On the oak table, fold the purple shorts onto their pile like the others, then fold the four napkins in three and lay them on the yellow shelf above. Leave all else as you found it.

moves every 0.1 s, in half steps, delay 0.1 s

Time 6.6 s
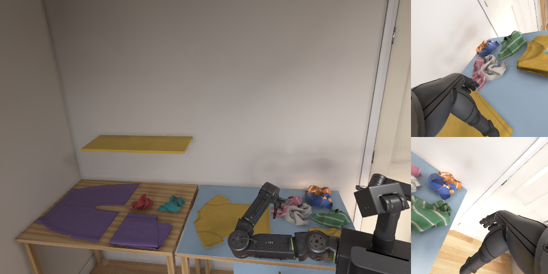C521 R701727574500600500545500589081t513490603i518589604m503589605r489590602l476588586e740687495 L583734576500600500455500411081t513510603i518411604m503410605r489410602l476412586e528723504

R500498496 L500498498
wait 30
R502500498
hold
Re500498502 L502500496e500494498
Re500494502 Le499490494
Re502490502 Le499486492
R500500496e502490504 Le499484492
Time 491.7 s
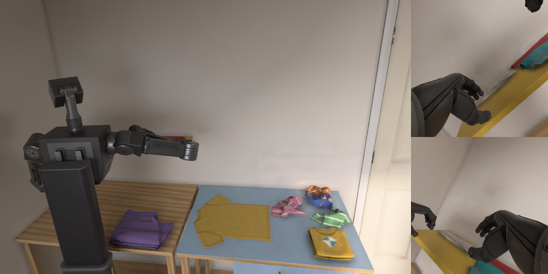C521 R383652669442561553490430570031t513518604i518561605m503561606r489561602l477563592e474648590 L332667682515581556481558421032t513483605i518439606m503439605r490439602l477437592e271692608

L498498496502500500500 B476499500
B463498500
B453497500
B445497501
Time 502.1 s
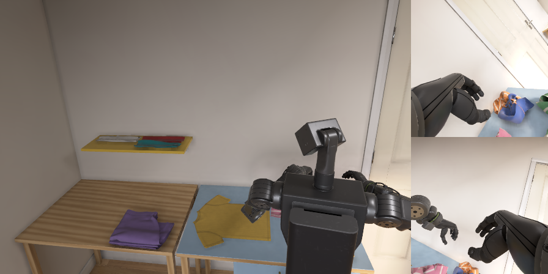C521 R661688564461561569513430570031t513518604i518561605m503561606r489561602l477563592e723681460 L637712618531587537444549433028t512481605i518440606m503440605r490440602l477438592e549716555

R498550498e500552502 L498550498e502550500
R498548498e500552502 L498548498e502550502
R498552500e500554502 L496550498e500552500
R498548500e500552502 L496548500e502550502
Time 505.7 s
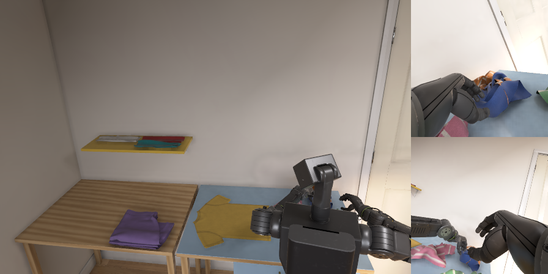C521 R662718565462561569513430570031t513518604i518561605m503561606r489561602l477563592e724714461 L656762644541589521462537415021t513478604i518444606m503444605r490444602l477442592e574734564

hold
L498498498
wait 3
L498500498
L502502498
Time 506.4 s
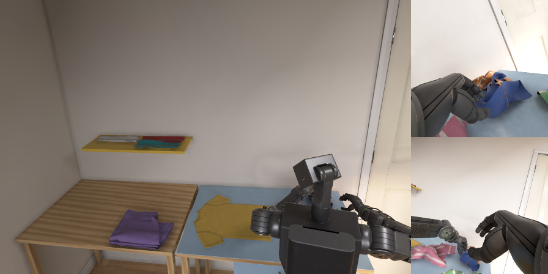C521 R662718565461561569513430570031t513518604i518561605m503561606r489561602l477563592e724714460 L656762644541589521463538415021t513478604i518444606m503444605r490444602l477442592e575734563

L504506498
L506508499
L504508498
L504510498
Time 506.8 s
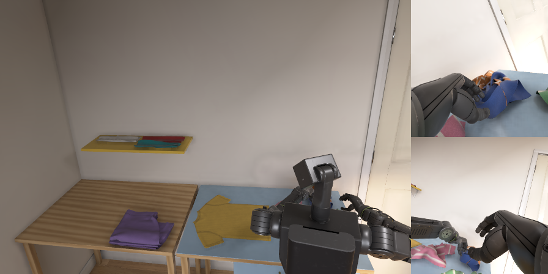C521 R662718565461561569513430570031t513518604i518561605m503561606r489561602l477563592e724714460 L657763645541589521463538415021t513478604i518444606m503444605r490444602l477442592e576733563

L502510498
L502512496
L500510496
L500512496
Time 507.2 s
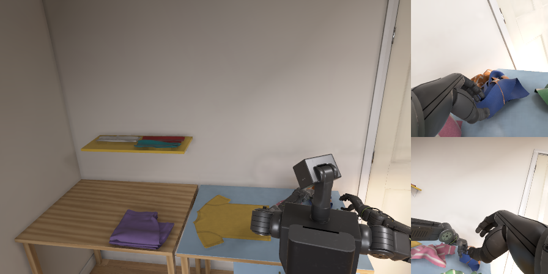C521 R662718565461561569513430570031t513518604i518561605m503561606r489561602l477563592e724714461 L658765645541589521463538415021t513478604i518444606m503444605r490444602l477442592e578733563

L498512498
L500512498
L498510498
L498508498
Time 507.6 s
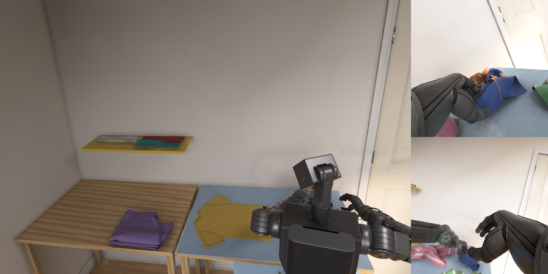C521 R662718565461561569513430570031t513518604i518561605m503561606r489561602l477563592e724714461 L659767644541589521463538415021t513478604i518444606m503444605r490444602l477442592e579733562

L496504498
hold
hold
hold
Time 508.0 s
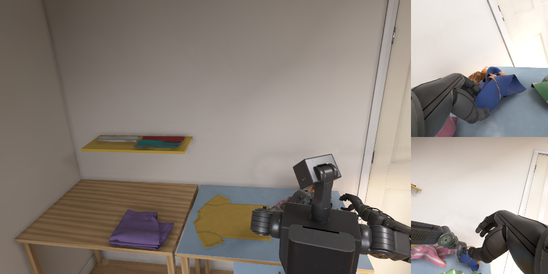C521 R662718565461561569513430570031t513518604i518561605m503561606r489561602l477563592e724714461 L659769644541589521463538415021t513478604i518444606m503444605r490444602l477442592e579733562

hold
Lt500496500i500506500m500505500r500505500l500505500
L496496498
Lt500496500i500507499m500505500r500505500l500505500
Lt500496500i500507499m500505500r500505500l501505500
Lm500505500r500505500l501505500
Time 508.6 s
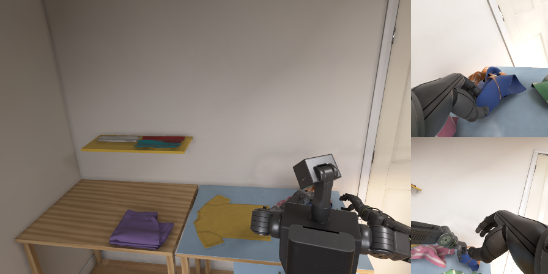C521 R662718565461561569513430570031t513518604i518561605m503561606r489561602l477563592e724714461 L659769644541589521463538415014t513475604i518449606m503448605r490448602l476446592e579733562

Lt499496500i500504500m500505500r500505500l500505500
Lt499496500i500504500m500505500r500505500l500505500
Lt500496500i500504500m500505500r500505500l500505500
Lt500495500i500505499m500505500r500506500l500505500
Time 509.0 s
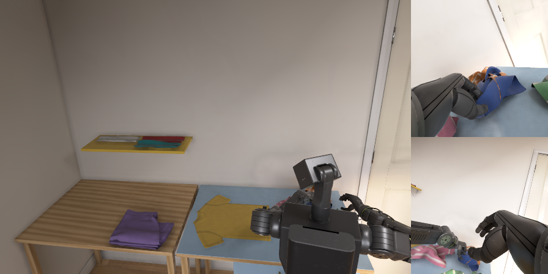C521 R662718565461561569513430570031t513518604i518561605m503561606r489561602l477563592e724714461 L659769644541589521463538415004t513471604i518455605m503454605r490454602l477452592e579733562

Lt500495500i500505499m500506500r500506500l500505500
Lt500493500l500504500
Lt501493498i499502499m500503498
Lt501485495i499506497m501505497
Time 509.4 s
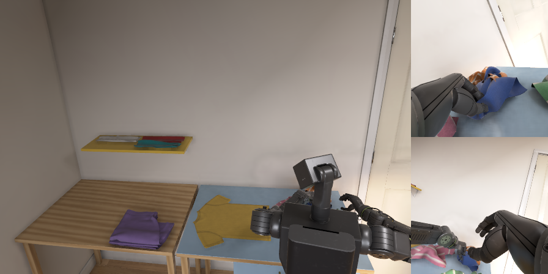C521 R662718565461561569513430570031t513518604i518561605m503561606r489561602l477563592e724714461 L659769644541589521463538415000t512470606i519458605m503459607r490461603l476459592e579733562

Lt502479493i498510496m501507497
Lt502478492i498511495m501508496
hold
Lm501508496
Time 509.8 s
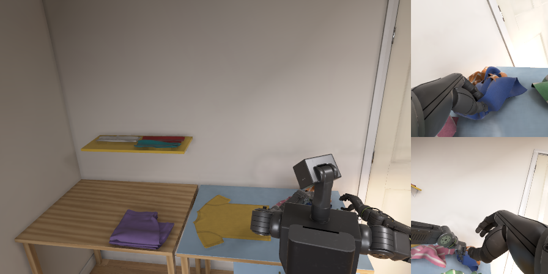C521 R662718565461561569513430570031t513518604i518561605m503561606r489561602l477563592e724714461 L659769644541589521463538415000t512469606i517458605m503458607r490462603l477460592e579733562

hold
hold
Li501511496
hold
L494494497
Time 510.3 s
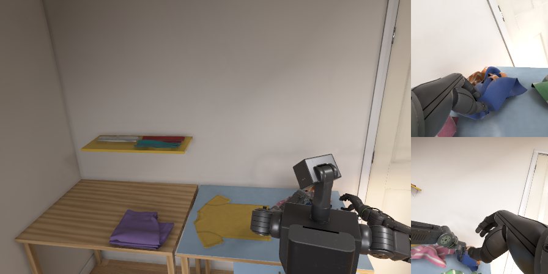C521 R662718565461561569513430570031t513518604i518561605m503561606r489561602l477563592e724714461 L659769644541589521463538415000t512468606i516458605m505458607r490462603l477460592e579733562

L488484495
L481472492
L473462487
L470454481
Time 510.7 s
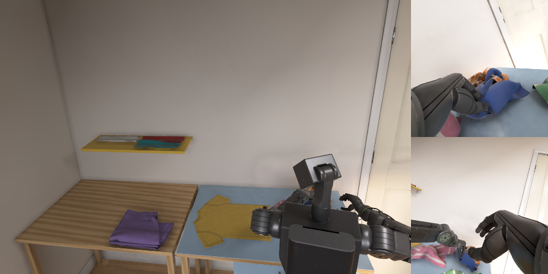C521 R662718565461561569513430570031t513518604i518561605m503561606r489561602l477563592e724714461 L657766644541589521463538415000t512469606i516458605m505458607r490462603l477460592e576734562

L471454473504502500500
L471454469506502501500
L471458465508502501500
L472458463510502499500
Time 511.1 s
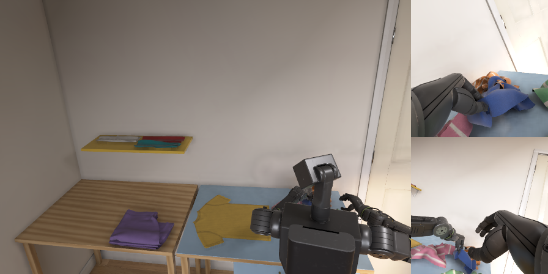C521 R662718565461561569513430570031t513518604i518561605m503561606r489561602l477563592e724714460 L653759640541588523462539416000t512469606i516458605m505458607r490462603l477460592e568739562

L472460459510504499500
L470460459510504499500e454518493
L472460457510504501500e456514496
L472460459510502501500
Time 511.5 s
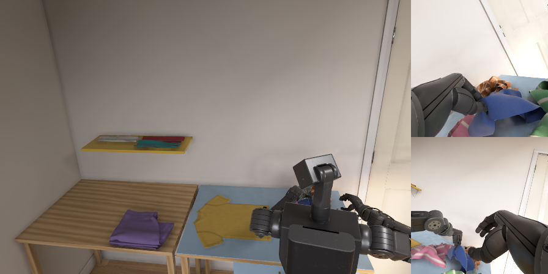C521 R662718565461561569513430570031t513518604i518561605m503561606r489561602l477563592e724714460 L647751633542586528461545420000t512469606i516458605m505458607r490462603l477460592e561743560

L472460459510502499500
L472458461510504499500
L474458461508504499500
L472458463508502501500
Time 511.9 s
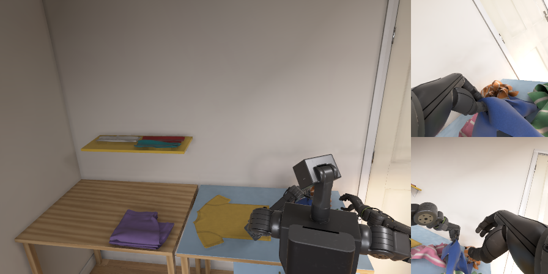C521 R662718565461561569513430570031t513518604i518561605m503561606r489561602l477563592e724714461 L643744627542585533460549423000t512469606i516458605m505458607r490462603l477460592e554746559

L473456463508502501500
L471456465508502501500
L473458463506502501500
L471458465506502499500
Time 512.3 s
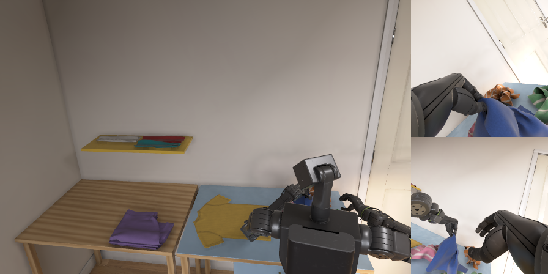C521 R662718565461561569513430570031t513518604i518561605m503561606r489561602l477563592e724714461 L638736620542583537459554426000t512469606i516458605m505458607r490462603l477460592e549747558

L472456463508502499500
L472456463508502501500
L473456463508502501500
L473456465508504501500
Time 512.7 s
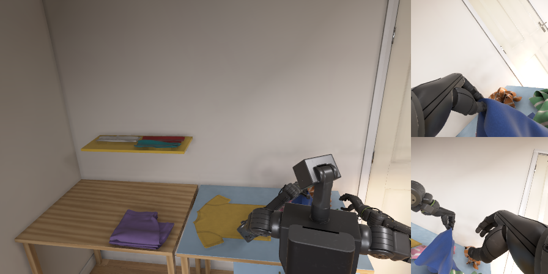C521 R662718565461561569513430570031t513518604i518561605m503561606r489561602l477563592e724714461 L633729613542581540458557429000t512469606i516458605m505458607r490462603l477460592e545747557

L473456465
L471456465506502499500
L471456465508502499500
L471456465508502501500
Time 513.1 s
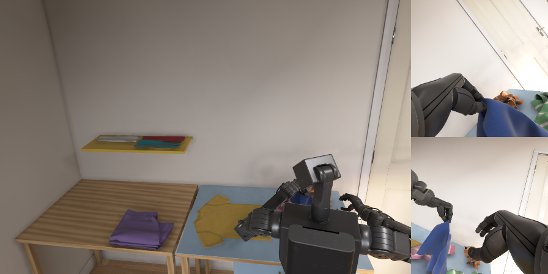C521 R662718565461561569513430570031t513518604i518561605m503561606r489561602l477563592e724714461 L629721607543579543457560432000t512469606i516458605m505458607r490462603l477460592e541746558

L473456465508502501500e479484510
L475460469508502501500
L478466474
L486476483504502500500
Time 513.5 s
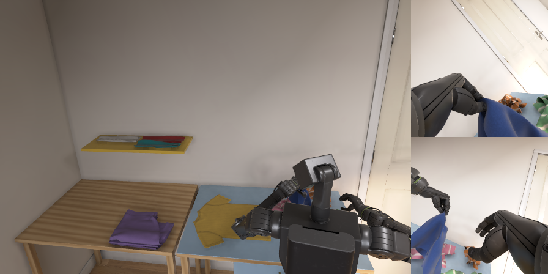C521 R662718565461561569513430570031t513518604i518561605m503561606r489561602l477563592e724714461 L624714602543577547456563436000t512469606i516458605m505458607r490462603l477460592e538744559

hold
L496496496
hold
hold
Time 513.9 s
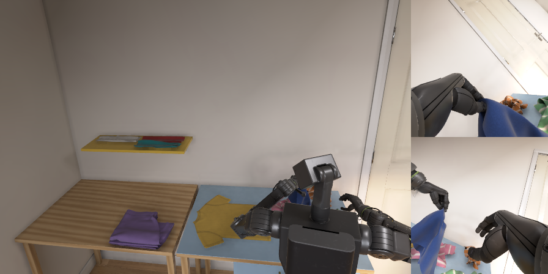C521 R662718565461561569513430570031t513518604i518561605m503561606r489561602l477563592e724714461 L623711600543577547456564437000t512469606i516458605m505458607r490462603l477460592e536743560

hold
hold
hold
hold
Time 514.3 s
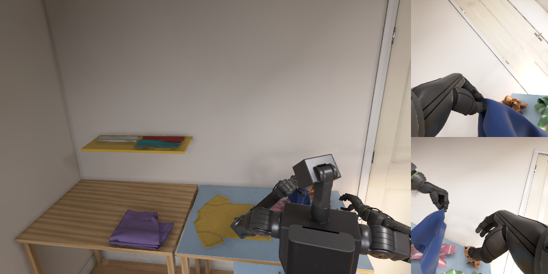C521 R662718565461561569513430570031t513518604i518561605m503561606r489561602l477563592e724714461 L623712600543577547456564437000t512469606i516458605m505458607r490462603l477460592e536743560

hold
hold
hold
hold
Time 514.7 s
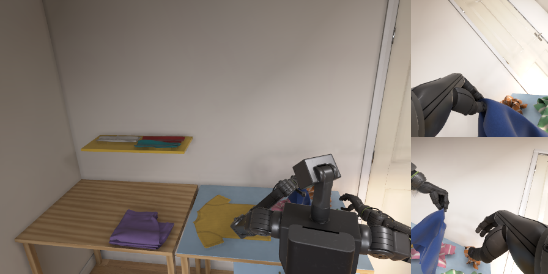C521 R662718565461561569513430570031t513518604i518561605m503561606r489561602l477563592e724714461 L623712600543577547456564437000t512469606i516458605m505458607r490462603l477460592e536743560

hold
hold
hold
hold
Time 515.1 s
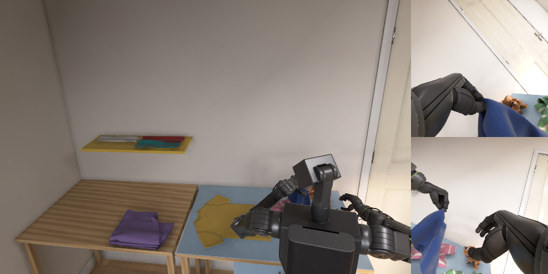C521 R662718565461561569513430570031t513518604i518561605m503561606r489561602l477563592e724714461 L623712600543577547456564437000t512469606i516458605m505458607r490462603l477460592e536743560

hold
hold
hold
hold
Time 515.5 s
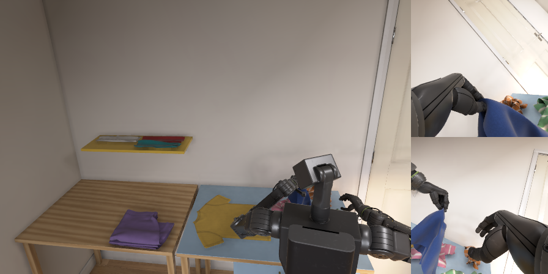C521 R662718565461561569513430570031t513518604i518561605m503561606r489561602l477563592e724714461 L623712600543577547456564437000t512469606i516458605m505458607r490462603l477460592e536743560

hold
hold
hold
hold
hold
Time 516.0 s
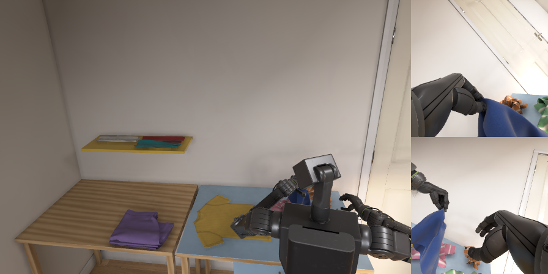C521 R662718565461561569513430570031t513518604i518561605m503561606r489561602l477563592e724714461 L623712600543577547456564437000t512469606i516458605m505458607r490462603l477460592e536743560

hold
hold
hold
hold
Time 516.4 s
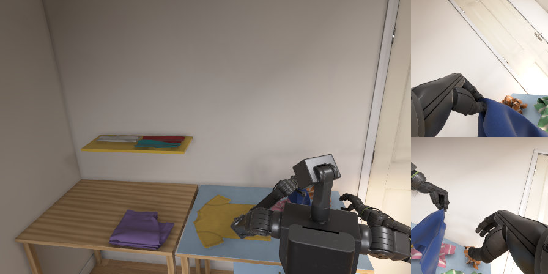C521 R662718565461561569513430570031t513518604i518561605m503561606r489561602l477563592e724714461 L623712600543577547456564437000t512469606i516458605m505458607r490462603l477460592e536743560

hold
hold
R498496498 L498494498
R498488498e500490502 L498488498e502490500
R498476498e500480502 L498476498e500480498
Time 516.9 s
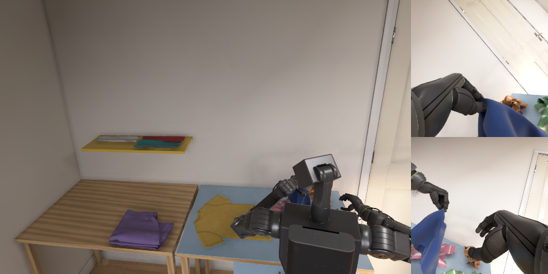C521 R662718565461561569513430570031t513518604i518561605m503561606r489561602l477563592e724714461 L623712600543577547456564437000t512469606i516458605m505458607r490462603l477460592e536743560

R498466498e500468502 L498466500e500468498
R496456498e500460502 L498456498e500458500
R496448498e500452502 L498448498e502450502
R498438498e502446504 L498438498e504444504
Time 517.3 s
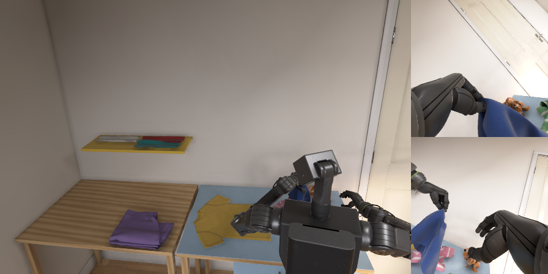C521 R662714565461561569513430570031t513518604i518561605m503561606r489561602l477563592e724709461 L623707600543577547456564437000t512469606i516458605m505458607r490462603l477460592e537738560

R498438498e502444502 L498438500e504444504
R498442498e500446502 L498442500e502446502
R498444498e500448502 L498444498e500446502
R498448500e500450502 L498448498e500450500
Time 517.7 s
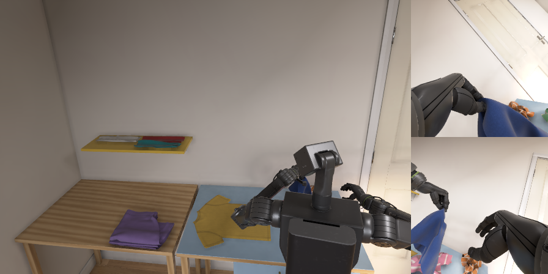C521 R661703564461561569513430570031t513518604i518561605m503561606r489561602l477563592e724699461 L623696600543577547456564437000t512469606i516458605m505458607r490462603l477460592e537728561

R498448500e500450502 L498448498e500450500
R498448498e500450502 L498446498e500450500
R498448498e500450500 L498448498e500450500
R498450498e500452500 L496450498e498450498
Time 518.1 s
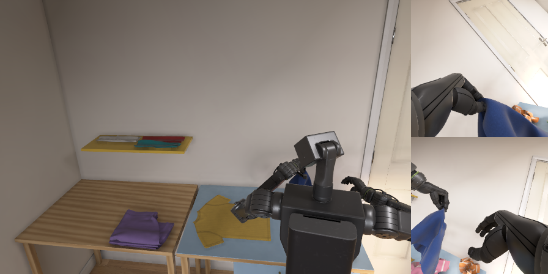C521 R661695565461561569513430570031t513518604i518561605m503561606r489561602l477563592e724690461 L623688600543577547456564437000t512469606i516458605m505458607r490462603l477460592e537719561

R498448498e500450502 L496448498e498450498
R498446498e500450502 L498446500e500448500
R498448498e500450502 L498446500e500448500
R498446498e500450502 L498446498e500448500
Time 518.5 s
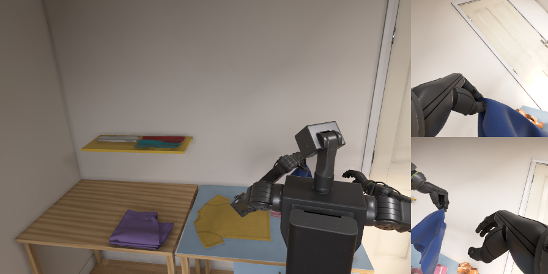C521 R661684565461561569513430570031t513518604i518561605m503561606r489561602l477563592e724681461 L623678600543577547456564437000t512469606i516458605m505458607r490462603l477460592e537710560

R498446498e500448502 L498446498e500448500
R498446498e500448502 L498446498e500448500
R498446498e500448502 L498446498e500448500
R498448498e500450502 L498448498e500448500
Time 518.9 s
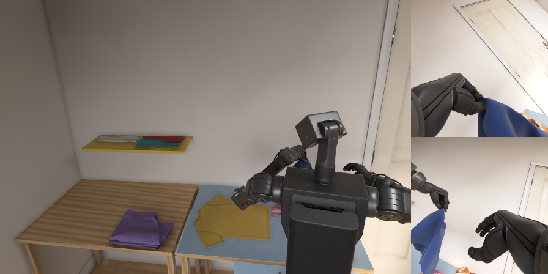C521 R662675565461561569513430570031t513518604i518561605m503561606r489561602l477563592e724672461 L623668600543577547456564437000t512469606i516458605m505458607r490462603l477460592e537700561

R498450498e500452502 L498450498e498450500
R496450498e500452502 L496450498e500450500
R496450498e500452502 L496448498e500452500
R496448498e500452502 L498448498e500450500
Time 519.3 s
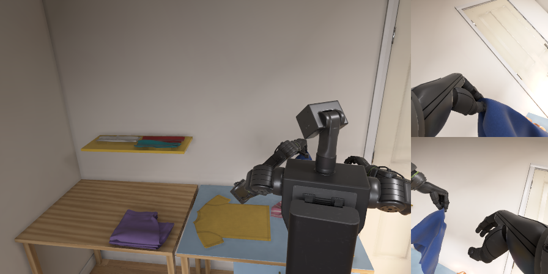C521 R662666565462561569513430570031t513518604i518561605m503561606r489561602l477563592e724663461 L623659600543577547456564437000t512469606i516458605m505458607r490462603l477460592e537691561

R498448498e500450502 L498450498e500450498
R498450498e500450502 L498452498e498450498
R498456498e498454500 L498456498e496454496
R498466498e498462500 L498464498e497460494
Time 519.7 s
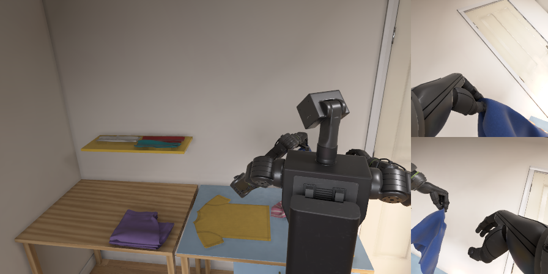C521 R661657564461561569513430570031t513518604i518561605m503561606r489561602l477563592e724654461 L623651600543577547456564437000t512469606i516458605m505458607r490462603l477460592e537683560

R498476498e498474500 L498476498e496472496
L496488498
hold
hold
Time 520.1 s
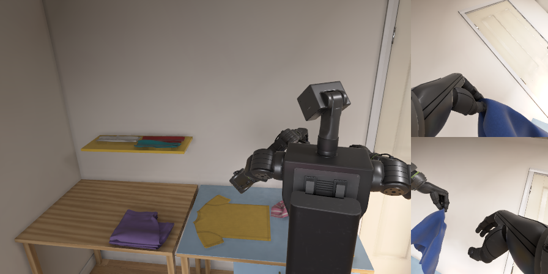C521 R661653564461561569513430570031t513518604i518561605m503561606r489561602l477563592e724648460 L623646600543577547456564437000t512469606i516458605m505458607r490462603l477460592e536677559

hold
hold
hold
L498498498
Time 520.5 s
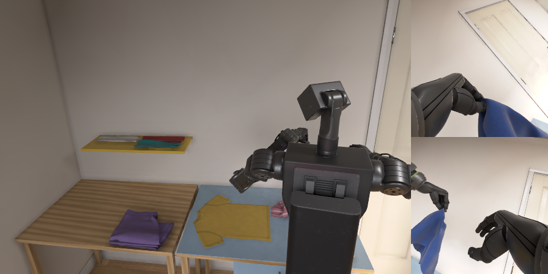C521 R662653565461561569513430570031t513518604i518561605m503561606r489561602l477563592e724648460 L623646600543577547456564437000t512469606i516458605m505458607r490462603l477460592e536677560

hold
hold
hold
hold
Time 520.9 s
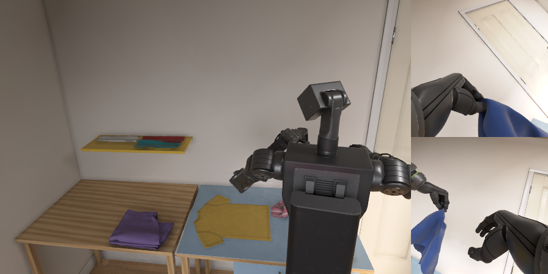C521 R662653564461561569513430570031t513518604i518561605m503561606r489561602l477563592e724648460 L623646600543577547456564437000t512469606i516458605m505458607r490462603l477460592e536677560

hold
hold
hold
hold
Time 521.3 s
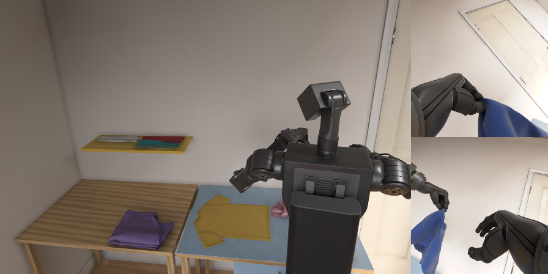C521 R662653564461561569513430570031t513518604i518561605m503561606r489561602l477563592e724648460 L623646600543577547456564437000t512469606i516458605m505458607r490462603l477460592e536677560

hold
hold
hold
hold
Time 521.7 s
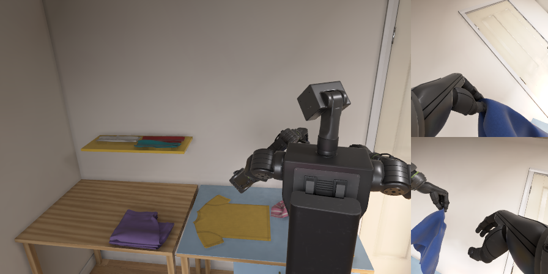C521 R662653565461561569513430570031t513518604i518561605m503561606r489561602l477563592e724648460 L623646600543577547456564437000t512469606i516458605m505458607r490462603l477460592e536677560

hold
hold
hold
hold
hold
